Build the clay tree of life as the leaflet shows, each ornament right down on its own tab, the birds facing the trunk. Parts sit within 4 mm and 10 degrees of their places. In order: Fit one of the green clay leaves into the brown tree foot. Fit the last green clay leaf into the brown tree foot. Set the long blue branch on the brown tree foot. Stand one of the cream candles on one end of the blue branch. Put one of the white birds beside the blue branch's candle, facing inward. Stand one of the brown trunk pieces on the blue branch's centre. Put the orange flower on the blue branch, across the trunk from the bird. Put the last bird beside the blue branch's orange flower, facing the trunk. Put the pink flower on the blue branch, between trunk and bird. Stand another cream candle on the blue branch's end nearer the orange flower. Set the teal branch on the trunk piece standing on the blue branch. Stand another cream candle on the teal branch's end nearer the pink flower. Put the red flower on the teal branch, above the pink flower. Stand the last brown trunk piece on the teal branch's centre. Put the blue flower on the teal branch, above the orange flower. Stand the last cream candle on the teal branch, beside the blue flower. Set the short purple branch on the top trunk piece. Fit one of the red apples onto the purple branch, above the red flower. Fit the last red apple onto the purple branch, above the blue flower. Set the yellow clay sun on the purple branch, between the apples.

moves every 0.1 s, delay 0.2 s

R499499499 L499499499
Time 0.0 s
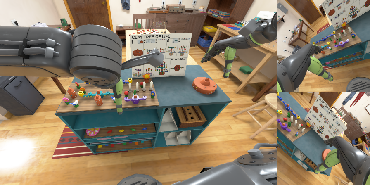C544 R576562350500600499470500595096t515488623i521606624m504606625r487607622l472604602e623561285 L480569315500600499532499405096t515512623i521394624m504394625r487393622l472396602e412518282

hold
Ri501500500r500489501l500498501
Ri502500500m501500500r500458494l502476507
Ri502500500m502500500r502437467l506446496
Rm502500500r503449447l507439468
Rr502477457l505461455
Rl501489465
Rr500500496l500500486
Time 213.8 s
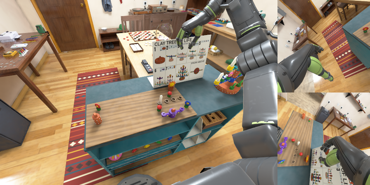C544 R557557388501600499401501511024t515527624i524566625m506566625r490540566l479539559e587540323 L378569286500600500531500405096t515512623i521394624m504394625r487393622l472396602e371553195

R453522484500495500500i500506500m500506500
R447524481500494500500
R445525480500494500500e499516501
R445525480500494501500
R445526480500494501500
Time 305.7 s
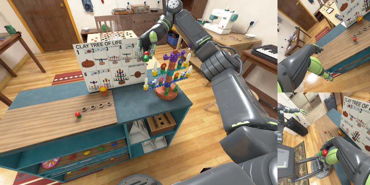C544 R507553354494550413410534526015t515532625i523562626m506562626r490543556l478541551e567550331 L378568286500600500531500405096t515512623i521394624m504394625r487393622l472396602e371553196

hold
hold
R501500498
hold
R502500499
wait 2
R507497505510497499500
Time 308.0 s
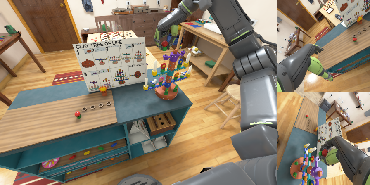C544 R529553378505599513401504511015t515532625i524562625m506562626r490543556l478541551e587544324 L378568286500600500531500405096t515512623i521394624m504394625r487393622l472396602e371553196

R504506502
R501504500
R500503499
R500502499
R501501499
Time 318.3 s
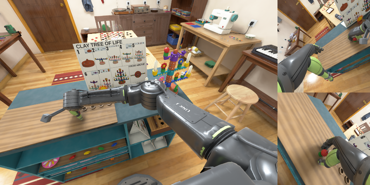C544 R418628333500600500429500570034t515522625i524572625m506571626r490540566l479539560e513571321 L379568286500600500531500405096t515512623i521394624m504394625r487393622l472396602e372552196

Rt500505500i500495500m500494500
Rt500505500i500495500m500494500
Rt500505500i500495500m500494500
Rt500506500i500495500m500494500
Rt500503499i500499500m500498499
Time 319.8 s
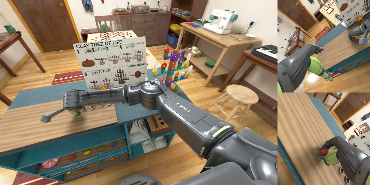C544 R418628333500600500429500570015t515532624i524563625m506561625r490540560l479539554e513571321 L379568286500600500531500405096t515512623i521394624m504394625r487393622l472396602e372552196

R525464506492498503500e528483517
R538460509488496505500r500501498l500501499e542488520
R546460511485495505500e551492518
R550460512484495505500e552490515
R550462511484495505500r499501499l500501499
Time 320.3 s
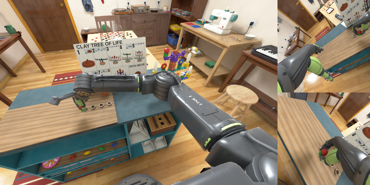C544 R430613336495599486426506567015t515532624i524563625m506561625r490541557l478541552e526567327 L379568286500600500531500405096t515512623i521394624m504394625r487393622l472396602e372553196

R550462511483495505500
R549462512483495505500
R550463512483494504500
R550463512483494504500
R550462511483495504500
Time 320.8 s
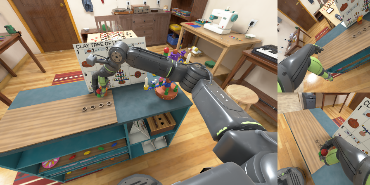C544 R456592342489590458420517557015t515532624i524563625m506561625r490542556l478542551e552563332 L379568286500600500531500405096t515512623i521394624m504394625r487393622l472396602e371553196

R551462511483495503500
R550463512483494503500e515488499
R549464512483494503500e512485499
R549464511484495502500e508488499
R546466510485495502500e503488500
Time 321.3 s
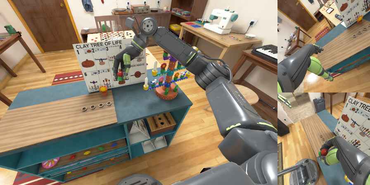C544 R482572348489572432414527542014t515532624i524563625m506561625r490542556l478542551e565560331 L378568286500600500531500405096t515512623i521394624m504394625r487393622l472396602e371553196

R541470509486495502500
R533475507488496501500
R527481506491497500500
R518487503494498500500
R509494501
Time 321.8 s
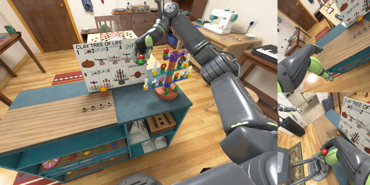C544 R504555354493552415410534528014t515532624i524563625m506561625r490542556l478542551e567553331 L378568286500600500531500405096t515512623i521394624m504394625r487393622l472396602e371553195

R503498499499499500500
R501499499
hold
hold
hold
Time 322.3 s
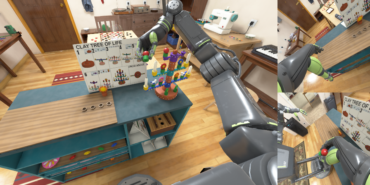C544 R507554354494550413410535526014t515532624i524563625m506561625r490542556l478542551e567552331 L378568286500600500531500405096t515512623i521394624m504394625r487393622l472396602e371553195

hold
hold
hold
R501500499
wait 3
R508492503504506500500
R516486508508513499500
R522487510510518498500
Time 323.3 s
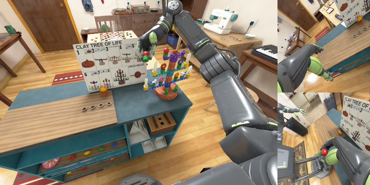C544 R507553355492551415411534529014t515532624i524563625m506561625r490542556l478542551e569551331 L378568286500600500531500405096t515512623i521394624m504394625r487393622l472396602e372553195

R524492511511520498500
R524495512511521497500
R523496512511521496500
R522496512511521494500e531494483
R522496511510521494500
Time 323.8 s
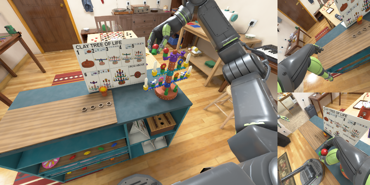C544 R517550361469567432428530562014t515532624i524563625m506561625r490542556l478542551e583550326 L378568286500600500531500405096t515512623i521394624m504394625r487393622l472396602e371553195

R522497511509521493500
R522497511509521492500
R521497511508521491500
R520497511508522491500
R520498511507521490500
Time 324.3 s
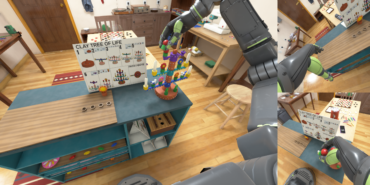C544 R528549370458582461462523589014t515532624i524563625m506561625r490542556l478542551e597547318 L378568286500600500531500405096t515512623i521394624m504394625r487393622l472396602e371553196

R520497511506521490500
R520498512505521489500
R519498512505521488500
R518498512503521488500
R519498512502521488500
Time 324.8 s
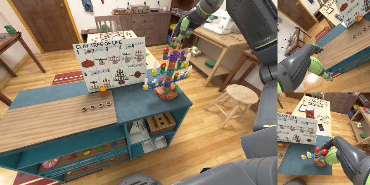C544 R539549378464593487504515599014t515532624i524563625m506561625r490542556l478542551e601544315 L378568286500600500531500405096t515512623i521394624m504394625r487393622l472396602e371553196

R519499513501521488500
R518500513501521488500
R518501513500521488500e485488508
R518503513498521488500e483487508
R518505513498520488500
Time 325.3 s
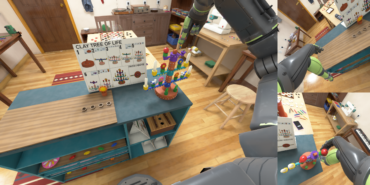C544 R551549386486599502548505588014t515532624i524563625m506561625r490542556l478542551e594538318 L378568286500600500531500405096t515512623i521394624m504394625r487393622l472396602e371553196

R516508512498516490500t502516495i499491497r500501500
R510510507498509494500
R505511502499503498500
R502508500
R501505499
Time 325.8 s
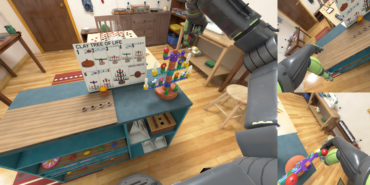C544 R558553391500600500567500574014t516532624i524562625m506561625r490543556l478542551e588536321 L378568286500600500531500405096t515512623i521394624m504394625r487393622l472396602e371553196

R500503499
R500502499
R501501499
R501501499
hold
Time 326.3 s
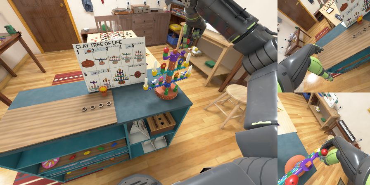C544 R558556392500600500567500574014t516532624i524562625m506560625r490543556l478542551e589537321 L378568286500600500531500405096t515512623i521394624m504394625r487393622l472396602e371553196

R501500499
hold
hold
hold
R500500499501500499500
R499501499502500497500
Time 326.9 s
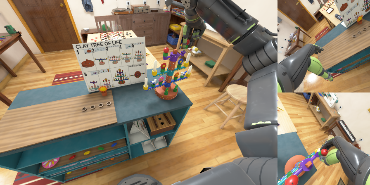C544 R558556392500600500567500574014t516532624i524562625m506560625r490543556l478542551e589538321 L378568286500600500531500405096t515512623i521394624m504394625r487393622l472396602e371553196

R500502500502500497500
R500503500501500498500
R501504499
R501504499
R501503499
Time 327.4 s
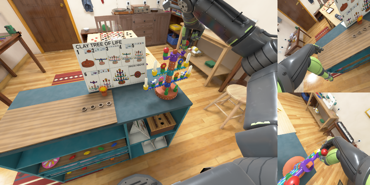C544 R557558392504600502567496574014t516532624i524562625m506560625r490543556l478542551e589539321 L378568286500600500531500405096t515512623i521394624m504394625r487393622l472396602e371553196

R501503499
R501502499
hold
hold
hold
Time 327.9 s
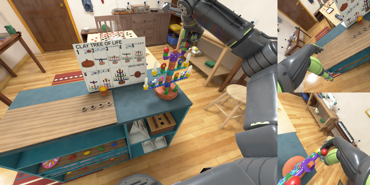C544 R557560392504600502567496574014t516532624i524562625m506560625r490543556l478542551e590539321 L378568286500600500531500405096t515512623i521394624m504394625r487393622l472396602e371553196

R501500499
R501502499500499500500
R501504500
R500504500
hold
R501501499
R501500499
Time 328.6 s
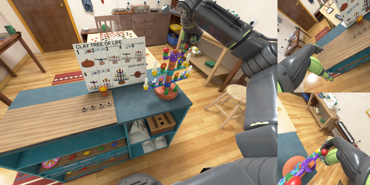C544 R557562392504600502566496575014t516532624i524562625m506560625r490543556l478542551e590540321 L378568286500600500531500405096t515512623i521394624m504394625r487393622l472396602e371553196

hold
hold
Rt501509498i499495499m500496499
Rt500501500i500499500m500499500
Rt500498500i500502500m500502500
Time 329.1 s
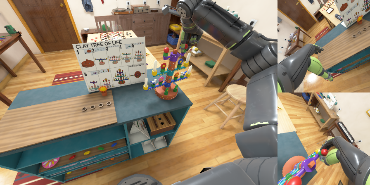C544 R557562392504600502566496575015t516532624i524562625m506561625r490543556l478542551e590540321 L378568286500600500531500405096t515512623i521394624m504394625r487393622l472396602e371553196

Rt500496500i500504500m500504500
Rt500491499i500509499m500510499r500499502l500499501
Rt500491500i500509500m500511500r500500504l500498504
Rt499494500i499505500m500507500r500499503l501497504
Rm500502500r500498506l501499505
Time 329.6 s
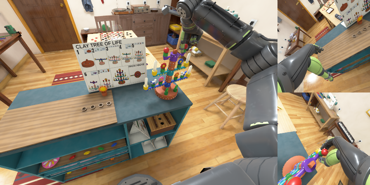C544 R557562392504600502566496575028t516525624i524569625m506568625r490542557l478541552e590540321 L378568286500600500531500405096t515512623i521394624m504394625r487393622l472396602e371553196

hold
Rr500499505l501500503
Rr500500502l500500502
Rr500500502l500500502
hold
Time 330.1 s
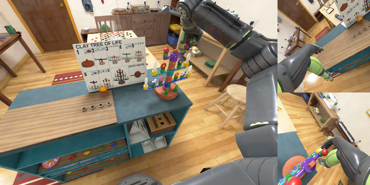C544 R557562392504600502566496575036t515521624i523572625m506572625r490540565l479539558e590541321 L378568286500600500531500405096t515512623i521394624m504394625r487393622l472396602e371553196

R501491499t500503500i500499500m500499500
R501473499t501508499i500497500m500496499r500500499l501500499
R499456498t500503500i500499500m500499500r501500500l501500500
R496445497t500499500i500499500m500499500r500500501e482469501
R484453496500497500500r500500501e481466499
R463476493500492500500e481471499
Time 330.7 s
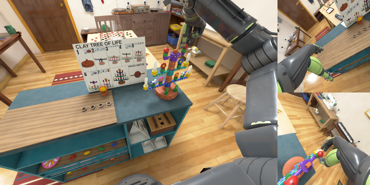C544 R557549392504600502566496575029t515526624i523570625m506570625r490540565l479539559e585532322 L378568286500600500531500405096t515512623i521394624m504394625r487393622l472396602e371553196

R449502492500489500500e484483500
R446519493500487501500e487496504
R447528493500486501500e487506508
R448533493500486501500e485511510
R449533493500487501500e483512510
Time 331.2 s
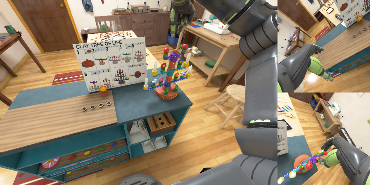C544 R537544389503600502555496584032t515523624i523570625m506570625r490540566l479539559e578524322 L378568286500600500531500405096t515512623i521394624m504394625r487393622l472396602e371553196

R449532493500486501500
R450531493500486501500
R450531493500486501500
R450532493500486500500
R450532493499486500500
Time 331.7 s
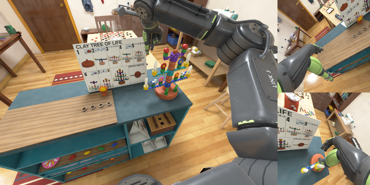C544 R506564385502600502528497596032t515523624i523570625m506570625r490540566l479539559e565533329 L378568286500600500531500405096t515512623i521394624m504394625r487393622l472396602e371553196

R450532494499487501500
R449532493500486501500
R450532493500486501500
R450532493500486501500
R451532493500487500500e465515498
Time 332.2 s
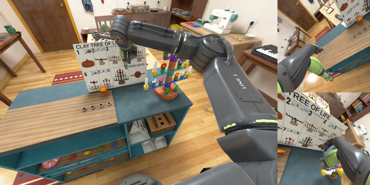C544 R480580381501600501505499600032t515523624i523570625m506570625r490540566l479539559e552540332 L378568286500600500531500405096t515512623i521394624m504394625r487393622l472396602e371553196

R452531493500487500500
R456528494500488501500
R463525495500489501500
R471521497501492501500
R480517498501495501500
